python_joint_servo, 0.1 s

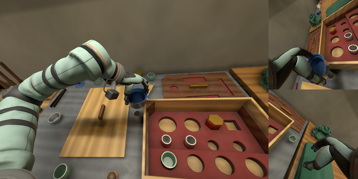R joints 43 102 -13 119 103 -77 64, 520 -361 172, 0 -1 -100, 100 0 0, 46, tips 13 10 104, 18 69 105, 3 69 105. L joints 68 75 -25 133 109 -99 71, 470 179 172, -1 0 -100, -86 50 1, 73, tips 12 4 105, 18 -83 105, 3 -82 105. Torso joints 120. Base. Head 25 28. Camera 233 39 466, 62 38 -69, 41 -90 -13
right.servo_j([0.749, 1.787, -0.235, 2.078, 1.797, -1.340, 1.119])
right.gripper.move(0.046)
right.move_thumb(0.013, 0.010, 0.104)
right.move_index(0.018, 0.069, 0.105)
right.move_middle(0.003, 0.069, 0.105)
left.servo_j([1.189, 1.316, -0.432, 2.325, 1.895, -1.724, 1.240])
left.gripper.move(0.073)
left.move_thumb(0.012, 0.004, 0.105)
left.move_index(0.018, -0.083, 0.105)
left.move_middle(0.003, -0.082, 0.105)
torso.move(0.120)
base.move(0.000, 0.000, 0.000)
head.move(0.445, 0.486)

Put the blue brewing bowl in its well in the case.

right.servo_j([0.745, 1.794, -0.230, 2.079, 1.800, -1.333, 1.116])
left.servo_j([1.384, 1.143, -0.614, 2.303, 1.839, -1.826, 1.435])
left.gripper.move(0.058)
left.move_thumb(0.013, -0.012, 0.106)
left.move_index(0.018, -0.075, 0.107)
left.move_middle(0.003, -0.076, 0.105)
